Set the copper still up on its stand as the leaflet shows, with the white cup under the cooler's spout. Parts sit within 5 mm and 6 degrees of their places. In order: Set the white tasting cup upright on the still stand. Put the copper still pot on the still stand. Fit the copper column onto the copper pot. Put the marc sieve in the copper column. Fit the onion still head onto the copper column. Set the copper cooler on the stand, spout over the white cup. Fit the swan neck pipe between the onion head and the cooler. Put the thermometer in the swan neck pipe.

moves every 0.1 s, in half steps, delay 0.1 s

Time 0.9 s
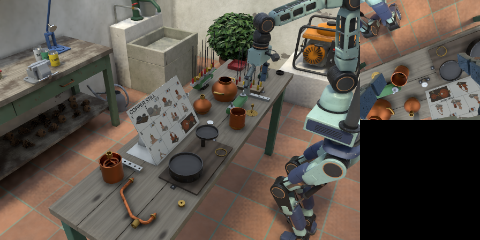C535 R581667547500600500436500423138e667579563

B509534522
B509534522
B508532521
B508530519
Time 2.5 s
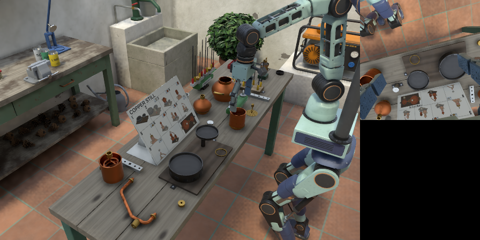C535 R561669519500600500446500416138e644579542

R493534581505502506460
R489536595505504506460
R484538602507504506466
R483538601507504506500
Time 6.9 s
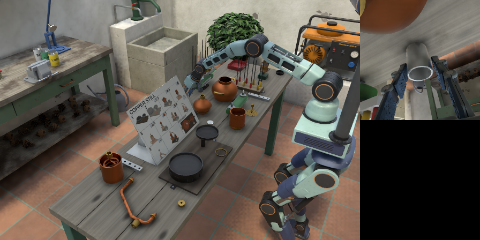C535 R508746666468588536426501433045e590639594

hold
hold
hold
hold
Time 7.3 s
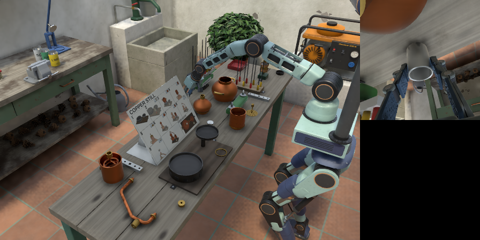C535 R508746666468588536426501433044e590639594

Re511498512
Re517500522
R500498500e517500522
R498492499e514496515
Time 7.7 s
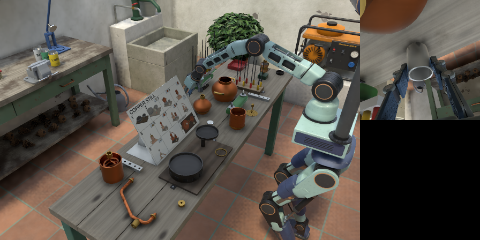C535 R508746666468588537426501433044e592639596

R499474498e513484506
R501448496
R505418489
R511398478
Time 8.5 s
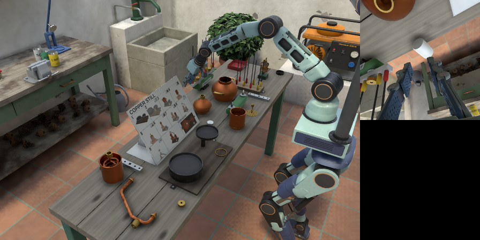C535 R513715655467587537426500433034e602616590

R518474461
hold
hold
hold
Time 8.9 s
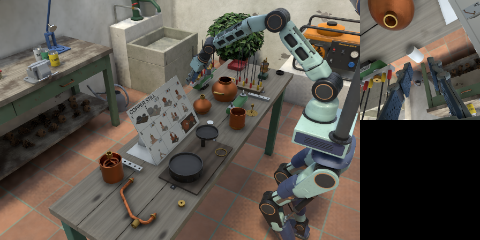C535 R517709648468587537426501433034e607606583

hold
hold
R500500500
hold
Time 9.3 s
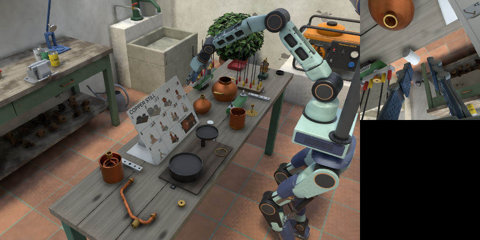C535 R517709648468587537426501433034e606607584

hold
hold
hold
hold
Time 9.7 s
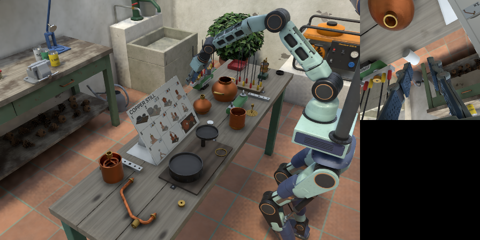C535 R517709648468587537426501433034e607607583

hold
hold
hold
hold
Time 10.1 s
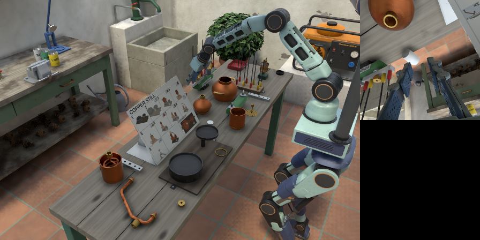C535 R517709648468587537426501433034e606607584

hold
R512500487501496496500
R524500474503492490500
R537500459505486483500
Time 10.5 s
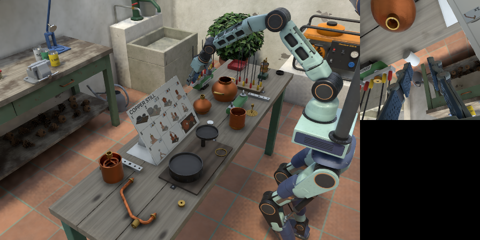C535 R518710646469588536427503432034e607606583

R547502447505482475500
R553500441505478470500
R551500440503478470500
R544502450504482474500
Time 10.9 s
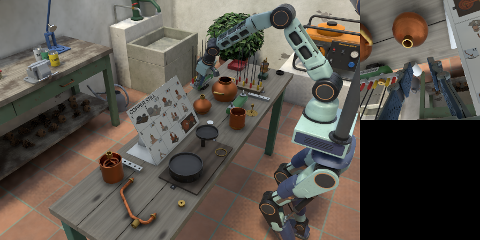C535 R528709634480591536439518422034e610600577

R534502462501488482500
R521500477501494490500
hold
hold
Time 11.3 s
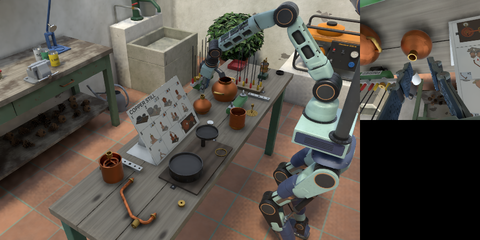C535 R534709627487592536448525418034e611597572

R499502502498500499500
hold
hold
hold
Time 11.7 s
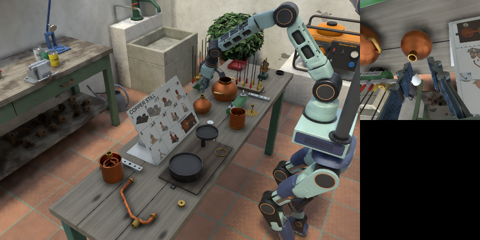C535 R534710628488593535448524418034e611597573

B505496500
B512488499
B520480499
B527475499
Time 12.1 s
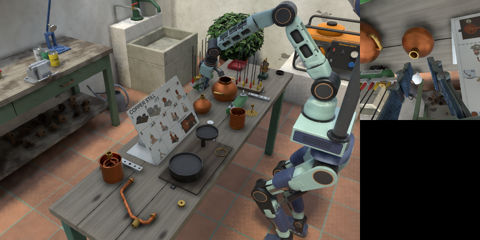C535 R533709632488593536448525418034e610597576

B531471499
B533469498
B532469498
B528473499
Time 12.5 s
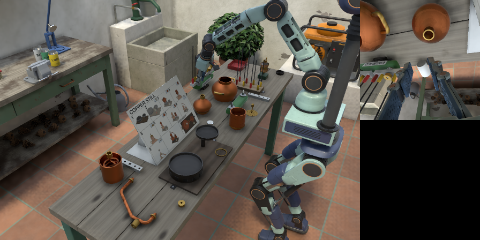C535 R529709651488593536448524418034e606597593

B523478499
B517484499
B507493500
hold
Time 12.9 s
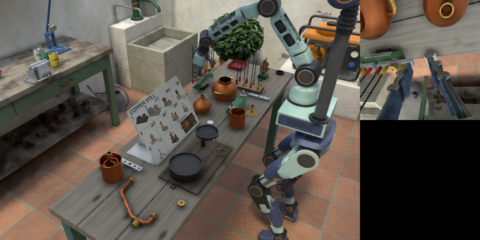C535 R526710664488593535447524419034e603598608

hold
hold
hold
hold
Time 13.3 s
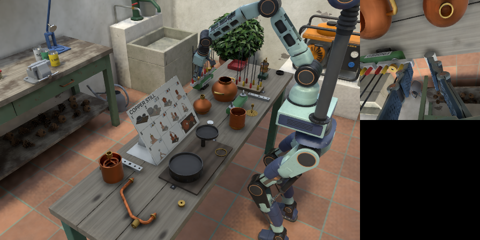C535 R526710663488593536447524419034e603597608

R495514503
R489532503501498498538
R488544499499496496500
R489542495499496496500
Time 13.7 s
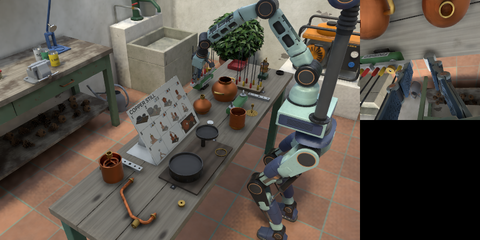C535 R525714664489593535449525418038e601599609

R479534500501498496500
R466524511501496496500
R443522525500494494500
R428522539498492491500
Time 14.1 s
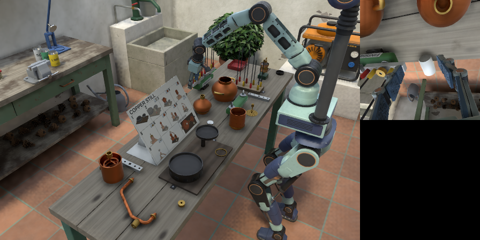C535 R519721665491593535452527417072e594606611

R428536545499492489500
R441548545500494492500
R463548535501494496500
R483538522501496498500
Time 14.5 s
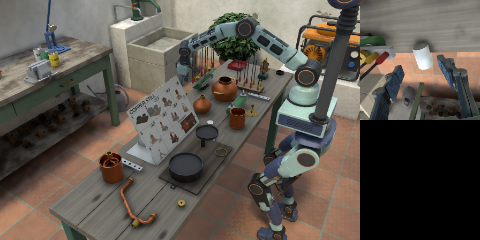C535 R505730674497594534459530414072e582625618

R494522513
hold
hold
hold
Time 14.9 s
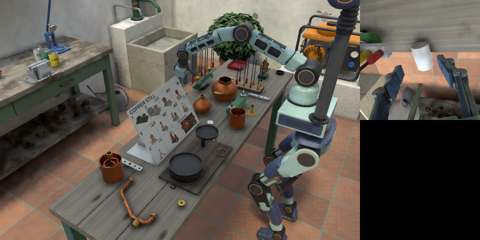C535 R504734676497594534460530413072e579632620

R497522503502500501500
R495546509
R495558511
R496554513
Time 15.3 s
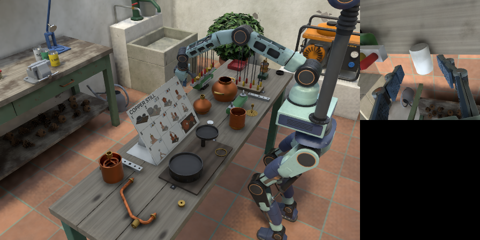C535 R503740678497594535460531414072e578636621

R496548513
R498538514499500502462
R500522508
R499508504
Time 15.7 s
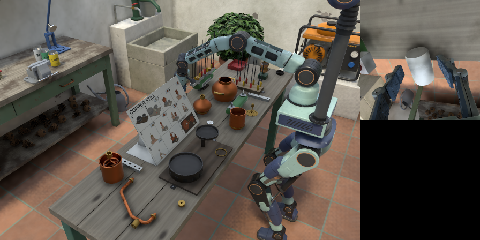C535 R502750680497594534460530414070e576644623

hold
hold
hold
hold
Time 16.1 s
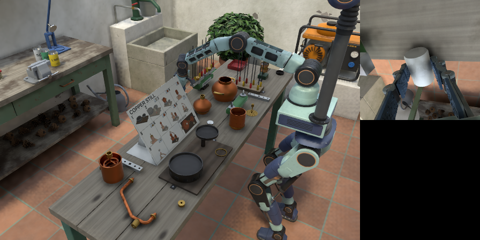C535 R502750681496594534460530413044e576645623

hold
R502480492
R503458484
R502440478
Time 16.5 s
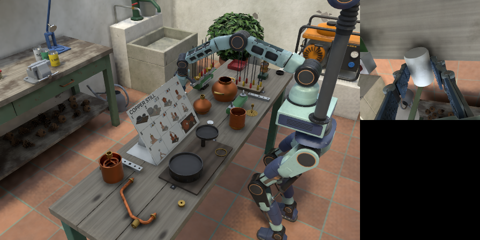C535 R502747680496594535460530413044e576643623

R504434474
R506422466500502500500
R511412457498504499500
R516412444498504499500e530428476
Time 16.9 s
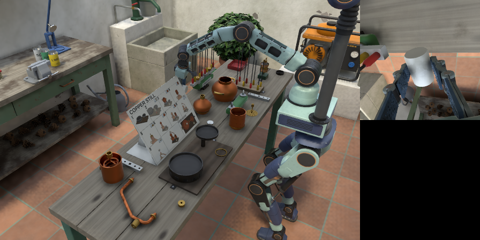C535 R503732673496594535459530414044e579630619

R525418437498504499500
R534430427498504501500
R541444418496506501500
R547462412496506499500
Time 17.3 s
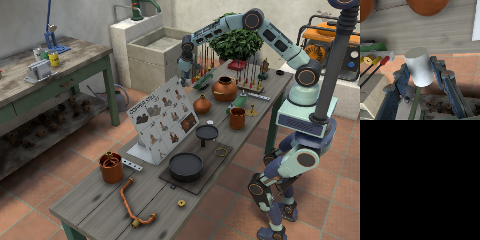C535 R509715659495594533456528415044e587614612

R554476410496506499500
R556492410496506499500
R558498409496506501500
R560502409496506501500
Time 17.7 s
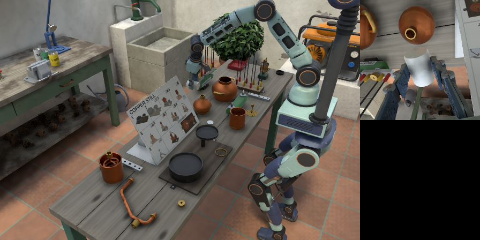C535 R521711639496595532452526416044e596600601

R561502407496506501500
R558502411496508499500
R560502411496508499500
R560502411496506501500
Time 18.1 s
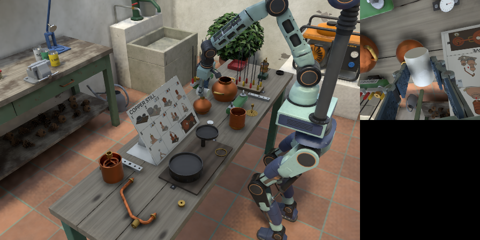C535 R533711619496595530447523418044e605592592

R560502409496506501500
R558502409496506499500
R558506411496506499500
R557518413496506501500
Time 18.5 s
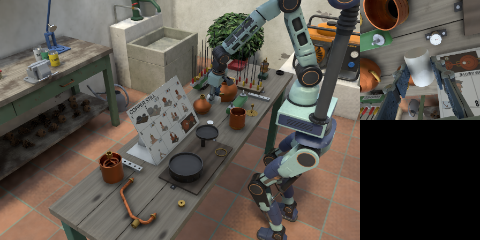C535 R546711599496596527443521420044e614586584

R555532418496506501500
R549554427496506499500
R539574439496504499500
R528588456496504501500
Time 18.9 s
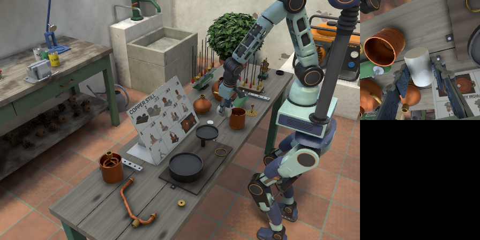C535 R557721582497597526439519423044e616585578

R519594470496504501500
R511584483498504501500e439538480
R507570492e447536482
R503552497498500501500e461530482
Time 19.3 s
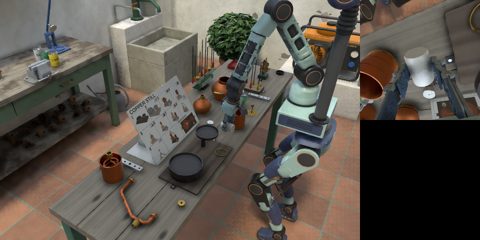C535 R561740576497597525437517424044e602593573

R502542499
R500524500
R500506500
hold
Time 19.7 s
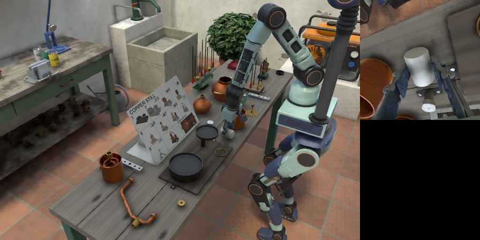C535 R561748576496597524437516424044e596598569

hold
hold
R500502500
R500506500
R499508502
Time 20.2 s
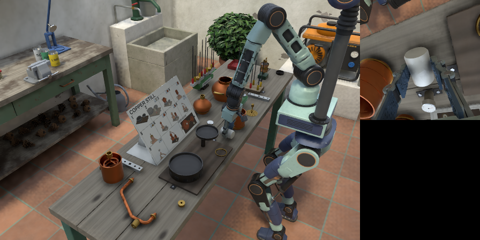C535 R561748576496597524437516424044e596598569

R499508502500502500500
R500508500
R500508500
R500506500
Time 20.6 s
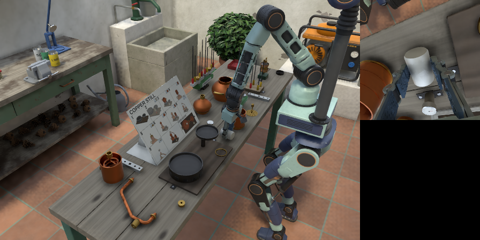C535 R561750576497597524436516425044e594599568

R498504499500500500520
hold
R500502500
hold
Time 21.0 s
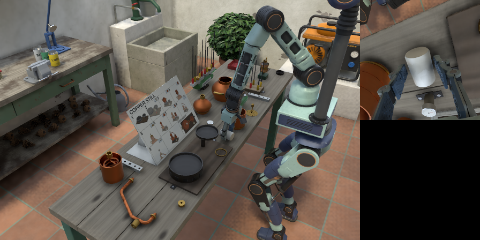C535 R561750576497597524436517425064e593600568

hold
hold
hold
hold
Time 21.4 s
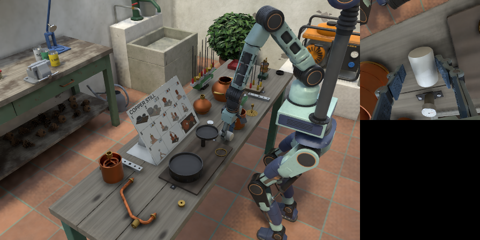C535 R561750576497597524436516425064e593600568

R500482494
R498462487
R498454485
R501454482497500497508
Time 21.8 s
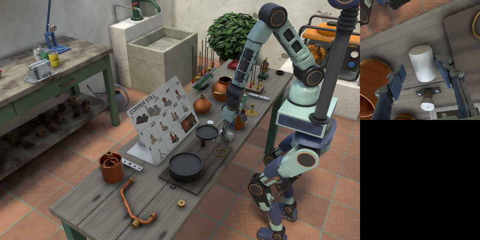C535 R561745574496597524436516425064e596597569

R510448480492500493500
R515444484487500488500
R506444500482502484500
R490446518478504481500
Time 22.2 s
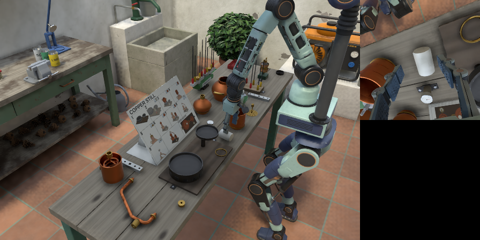C535 R563733570503599517437515423072e604591576

R475454536475504478500
R460464544471504477500
R450472548469504476500
R448476549469504476500
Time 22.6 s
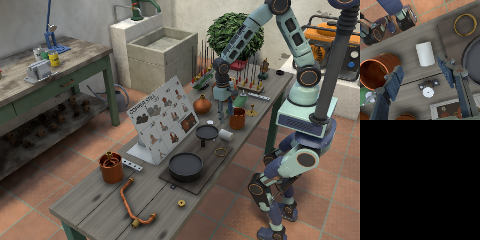C535 R557724578518598497437509423072e606591591

R452492544473504479500
R456510537476504482500
R470536523478502483500
R490556505480502484500
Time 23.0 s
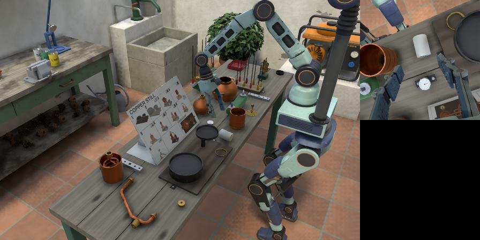C535 R547723587532592477436503423072e595602605

R501556496485502487500
R506546493490502493500e475546528
R506526493495502496500
hold
